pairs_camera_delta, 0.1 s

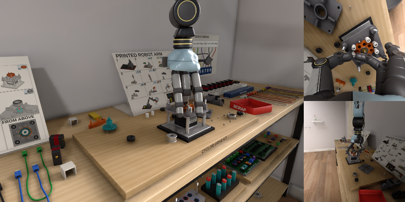R 99 2 633, 1 96 28, 11 28 -95, 5, tips 0 -17 158, 30 96 176, 0 12 161, -30 103 173. Camera 293, -1 -96 -29

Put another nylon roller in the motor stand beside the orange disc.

position x=+0 y=+0 z=+0 grip=+6 thumb thumb_x=+0 thumb_y=-4 thumb_z=+0 index index_x=+0 index_y=+11 index_z=-6 middle middle_x=+0 middle_y=+4 middle_z=+0 ring ring_x=+0 ring_y=+8 ring_z=-5
